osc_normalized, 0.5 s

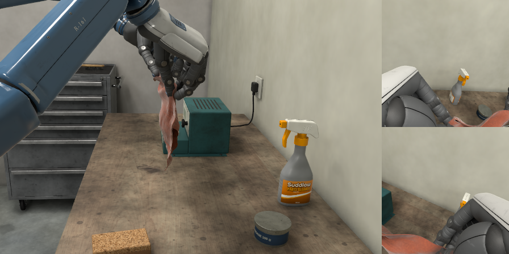R 750 -24 299, -8 37 -92, 98 19 -1, 0, tips 21 58 178, 35 74 178, 8 74 179, -14 61 79, -31 60 72. L 705 168 307, 14 -73 -67, -98 -19 -1, 0, tips 20 -57 177, 23 -75 179, 9 -64 89, -14 -61 80, -31 -59 72. Camera 762 -856 469, 3 95 -30, 100 -2 4

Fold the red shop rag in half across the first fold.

[0.001, -0.003, 0.000, 0.000, 0.000, 0.000, 1.00, 0.000, 0.000, 0.000, 0.000, 0.000, 0.000, 0.000, 0.000, 0.000, 0.000, 0.000, 0.000, 0.000, 0.000, 0.000, 0.001, 0.002, 0.000, 0.000, 0.000, 0.000, 1.00, 0.000, 0.000, 0.000, 0.000, 0.000, 0.000, 0.000, 0.000, 0.000, 0.000, 0.000, 0.000, 0.000, 0.000, 0.000]
